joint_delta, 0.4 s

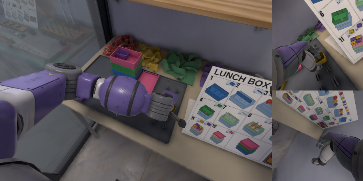R joints -12 147 23 132 114 -78 71, 261 -272 281, -79 -26 -55, 60 -48 -64, 46, tips 15 16 124, 21 78 125, 4 78 125, -12 79 122. L joints 72 30 -89 111 11 -76 82, 446 12 42, 6 -1 -100, -99 14 -6, 19, tips 15 -30 124, 24 -64 126, 7 -64 126, -10 -40 66. Torso joints 468. Base. Head 24 54. Camera 136 30 566, 54 24 -81, 41 -91 0

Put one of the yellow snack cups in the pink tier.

R500500500500500500500499t500500501i500500500m500500500r500500500 L493499498490492510501501t500499501i500500500m500500500r500500499 B500500500 E500500
